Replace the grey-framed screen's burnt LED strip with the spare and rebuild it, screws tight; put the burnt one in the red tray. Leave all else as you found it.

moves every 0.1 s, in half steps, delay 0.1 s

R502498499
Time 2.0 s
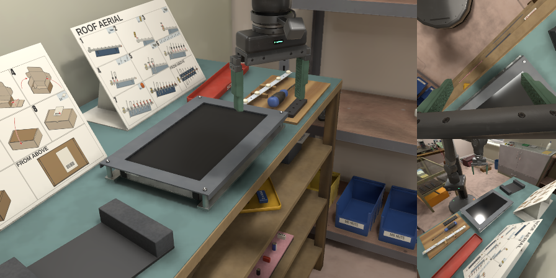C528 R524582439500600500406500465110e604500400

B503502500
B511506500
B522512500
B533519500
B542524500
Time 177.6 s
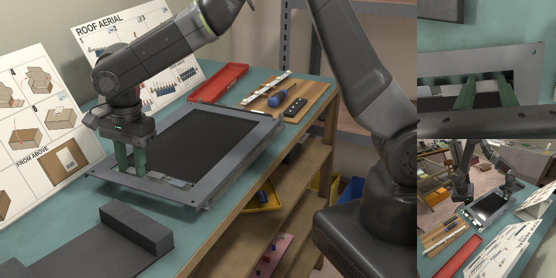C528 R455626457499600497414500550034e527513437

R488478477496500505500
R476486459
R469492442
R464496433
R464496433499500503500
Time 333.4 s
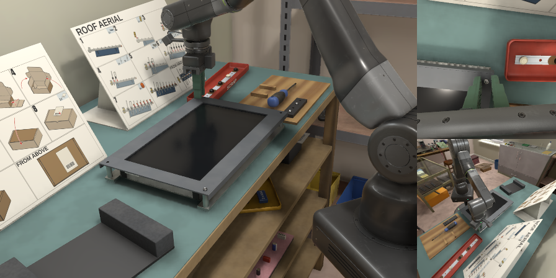C528 R490624550500600500522500598015e536521483

R504498498500386500500
R504498498500384500500
R502498499500384500500
R502498499500384500500
R502500499500386500500
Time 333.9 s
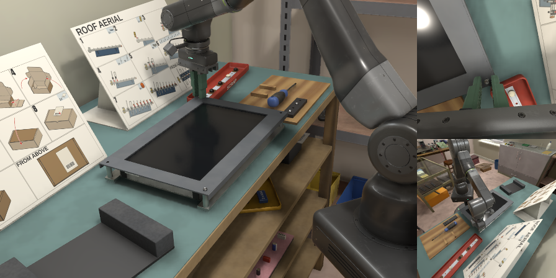C528 R490623550500600500424500565015e536521483

R502498499500386500500
R502498499500384500500
R502498499500384500500
R502498499500384500500
R502498499500386500500
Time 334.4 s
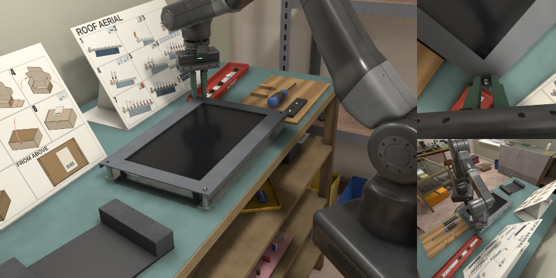C528 R490623550500600500407500464015e536521483

R502498499500386500500
R504498498500384500500
R504498498500384500500
R502498499500386500500
R502500499503386501500
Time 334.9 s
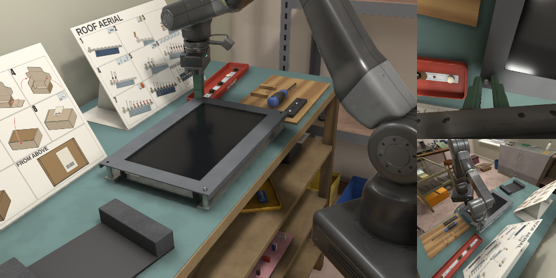C528 R490623550500600499489500401015e536521483

R502500499501384502500
R502498499500384500500
R502498499500384500500
R502498499500386500500
R502498499500386500500
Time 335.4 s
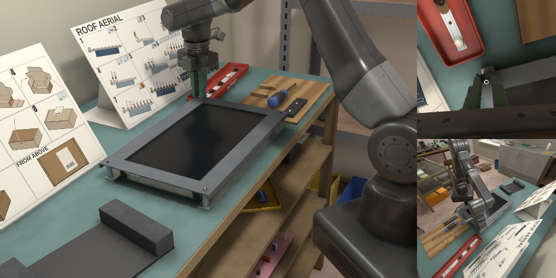C528 R490624550500600500582500443015e536521483

R502498499501384502500
R502498499501388502500
R502498499502408499500
R502498499502434499485
R502498499500466500500
